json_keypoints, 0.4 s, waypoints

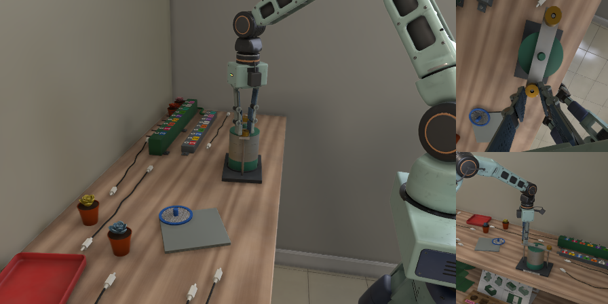R 493 -266 1023, -1 0 -100, -74 -68 0, 26. Base. Camera 267 733 1391, 24 -88 -40, -96 -28 3
{"arm": {"points": [493.7, -266.2, 1143.4, 510.1, -250.5, 1023.4, 476.0, -281.7, 1023.5]}, "base": [0.0, 0.0, 0.000]}

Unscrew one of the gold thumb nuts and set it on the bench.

{"arm": {"points": [492.3, -267.2, 1147.8, 503.3, -250.8, 1027.9, 480.6, -281.0, 1027.7]}, "base": [0.0, 0.3, 0.000]}
